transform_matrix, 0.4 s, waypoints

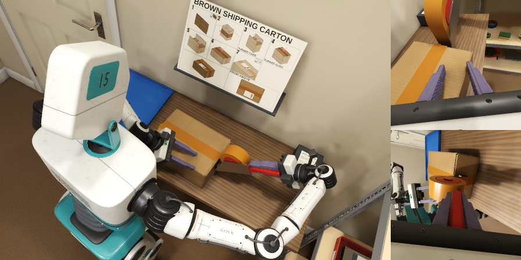R 445 -354 224, -13 79 -60, 5 -60 -80, 22. L 343 -143 150, 41 -69 -59, -87 -50 -2, 50. Base. Camera -166 -428 1293, 46 27 -84, 62 -78 9
right matrix: 0.991 0.051 -0.127 0.445 0.133 -0.596 0.792 -0.354 -0.035 -0.802 -0.597 0.224; gripper: 0.022
left matrix: 0.285 -0.866 0.412 0.343 -0.520 -0.500 -0.692 -0.143 0.805 -0.017 -0.593 0.150; gripper: 0.050
base: 0.000 0.000 0.000

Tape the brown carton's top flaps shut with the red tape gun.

right matrix: 0.990 0.071 -0.123 0.442 0.136 -0.722 0.678 -0.319 -0.041 -0.688 -0.725 0.237; gripper: 0.000
left matrix: 0.310 -0.866 0.393 0.341 -0.534 -0.500 -0.682 -0.139 0.787 0.001 -0.617 0.139
